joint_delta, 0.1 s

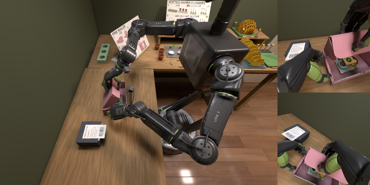R joints 87 17 -90 93 52 -73 86, 543 40 952, 0 19 -98, 100 -2 0, 44, tips 15 17 125, 21 76 125, 3 77 126, -13 77 122, -28 79 109. L joints 55 50 -70 104 50 -43 71, 526 127 863, 0 -54 -84, -100 -3 2, 56, tips 17 -11 124, 22 -82 126, 4 -82 125, -12 -84 122, -27 -87 109. Torso joints 405. Base. Camera 476 556 1533, -11 -63 -77, -99 14 2

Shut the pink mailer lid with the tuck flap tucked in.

R492503484528448497533485t502504500i500499500m500499500r500500500l500500500 L492492495494488500505499t498497500i499500500m500500500r500500500l500500500 B500500500
